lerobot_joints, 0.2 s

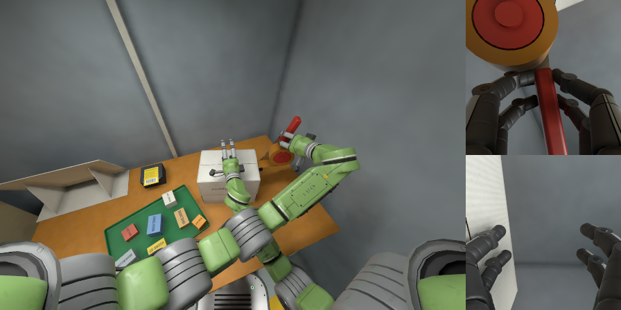R joints -33 -13 27 96 -37 -37 53, 610 24 286, 98 17 -5, 5 0 100, 91, tips 19 -54 147, 18 53 146, -18 53 147, -18 -52 147. L joints -59 41 24 53 -24 -111 -25, 588 -222 373, 85 26 -46, -3 89 45, 15, tips 20 15 146, 18 -16 144, -18 -12 144, -18 19 148. Torso joints 743. Base. Head 0 48. Camera 110 -3 808, 67 0 -74, 0 -100 0
{"right_j1.pos": -32.5, "right_j2.pos": -13.4, "right_j3.pos": 26.8, "right_j4.pos": 96.3, "right_j5.pos": -37.3, "right_j6.pos": -36.7, "right_j7.pos": 53.2, "right_grip.pos": 72, "right_thumb_x.pos": 18.7, "right_thumb_y.pos": -53.5, "right_thumb_z.pos": 146.7, "right_index_x.pos": 18.4, "right_index_y.pos": 53.1, "right_index_z.pos": 146.3, "right_middle_x.pos": -18.4, "right_middle_y.pos": 52.6, "right_middle_z.pos": 146.8, "right_ring_x.pos": -18.4, "right_ring_y.pos": -52.4, "right_ring_z.pos": 147.0, "left_j1.pos": -58.7, "left_j2.pos": 40.7, "left_j3.pos": 23.9, "left_j4.pos": 52.7, "left_j5.pos": -23.5, "left_j6.pos": -110.6, "left_j7.pos": -24.6, "left_grip.pos": 12, "left_thumb_x.pos": 19.6, "left_thumb_y.pos": 15.2, "left_thumb_z.pos": 146.4, "left_index_x.pos": 18.4, "left_index_y.pos": -15.9, "left_index_z.pos": 144.3, "left_middle_x.pos": -18.4, "left_middle_y.pos": -11.7, "left_middle_z.pos": 143.8, "left_ring_x.pos": -18.4, "left_ring_y.pos": 19.3, "left_ring_z.pos": 147.7, "t1.pos": 743.1, "forward.pos": 0.0, "left.pos": 0.0, "turn_left.pos": 0.0, "pan.pos": -0.1, "tilt.pos": 48.0}

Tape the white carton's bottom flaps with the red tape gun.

{"right_j1.pos": -32.3, "right_j2.pos": -13.4, "right_j3.pos": 25.9, "right_j4.pos": 95.9, "right_j5.pos": -38.7, "right_j6.pos": -35.6, "right_j7.pos": 53.9, "right_grip.pos": 73, "right_thumb_x.pos": 18.8, "right_thumb_y.pos": -54.9, "right_thumb_z.pos": 146.3, "right_index_x.pos": 18.4, "right_index_y.pos": 52.9, "right_index_z.pos": 145.9, "right_middle_x.pos": -18.4, "right_middle_y.pos": 52.6, "right_middle_z.pos": 146.3, "right_ring_x.pos": -18.4, "right_ring_y.pos": -67.7, "right_ring_z.pos": 143.8, "left_j1.pos": -57.7, "left_j2.pos": 38.9, "left_j3.pos": 26.5, "left_j4.pos": 56.1, "left_j5.pos": -20.7, "left_j6.pos": -111.6, "left_j7.pos": -24.7, "left_grip.pos": 0, "left_thumb_x.pos": 18.7, "left_thumb_y.pos": -17.4, "left_thumb_z.pos": 126.8, "left_index_x.pos": 18.4, "left_index_y.pos": 29.4, "left_index_z.pos": 113.3, "left_middle_x.pos": -18.4, "left_middle_y.pos": 26.8, "left_middle_z.pos": 117.2, "left_ring_x.pos": -18.4, "left_ring_y.pos": -28.8, "left_ring_z.pos": 115.3, "t1.pos": 742.7, "forward.pos": 0.0, "left.pos": 0.1, "turn_left.pos": 0.0, "pan.pos": -0.2, "tilt.pos": 47.9}
